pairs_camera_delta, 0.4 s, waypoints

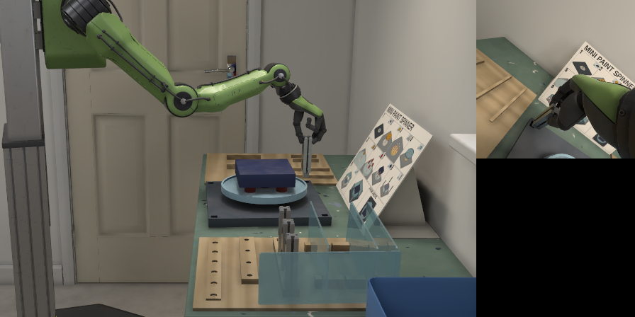R 208 -58 1970, -1 96 26, 99 -2 13, 18, tips 15 29 124, 24 61 125, 6 62 125, -10 43 55. Base. Camera 627, 1 -96 -27

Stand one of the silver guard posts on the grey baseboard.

position x=+0 y=+9 z=+6 rotation rx=+0.3 ry=+0.0 rz=-0.2 grip=-13 thumb thumb_x=+2 thumb_y=+22 thumb_z=-7 index index_x=-2 index_y=-12 index_z=-5 middle middle_x=-1 middle_y=-9 middle_z=-4 ring ring_x=+0 ring_y=-1 ring_z=+1 | base forward=+0 left=+0 turn_left=+0.0
